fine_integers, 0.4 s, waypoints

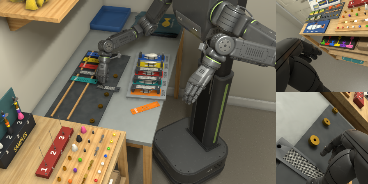R 492 -214 866, -1 1 -100, 69 72 0, 31, tips 12 10 104, 12 69 106, 6 37 63, -9 33 55, -18 33 50. L 381 390 1206, 0 0 -100, -99 -17 0, 81, tips 13 10 103, 18 -89 104, 3 -90 105, -11 -90 102, -24 -88 86. Base. Camera 958 1016 1963, -35 -65 -67, -87 49 -2
49250,-21430,86576,-11652,-29021,-28,3061,1219,968,10429,1233,6907,10564,561,3670,6261,-853,3346,5535,-1767,3294,4981,38129,39006,120598,-24035,20224,44,8060,1268,1035,10330,1773,-8903,10426,334,-8953,10525,-1053,-9011,10210,-2365,-8788,8574,0,0,0

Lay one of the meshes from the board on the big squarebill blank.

49328,-21331,85689,-11712,-29096,-44,3059,1222,952,10428,1235,6923,10565,562,3672,6226,-856,3345,5528,-1823,3298,4924,38075,38988,120622,-24025,20217,49,8060,1268,1035,10330,1773,-8903,10426,334,-8953,10525,-1053,-9011,10210,-2365,-8788,8574,6,29,1
